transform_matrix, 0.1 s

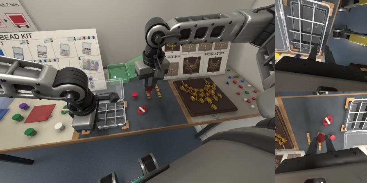R 369 -195 118, 1 0 -100, 7 100 0, 27. L 321 50 60, 2 5 -100, -96 29 -1, 24. Base. Head -23 49. Camera 112 -31 429, 61 -26 -75, -39 -92 0
right matrix: -0.998 0.069 0.010 0.369 0.069 0.998 0.001 -0.195 -0.010 0.001 -1.000 0.118; gripper: 0.027
left matrix: -0.288 -0.957 0.022 0.321 -0.956 0.289 0.050 0.050 -0.055 -0.007 -0.998 0.060; gripper: 0.024
base: 0.000 0.000 0.000
head: -0.404 0.849

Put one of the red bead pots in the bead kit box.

right matrix: -0.998 0.069 0.010 0.369 0.069 0.998 0.000 -0.195 -0.010 0.001 -1.000 0.118; gripper: 0.022
left matrix: -0.418 -0.908 0.016 0.324 -0.907 0.418 0.042 0.072 -0.045 0.003 -0.999 0.072
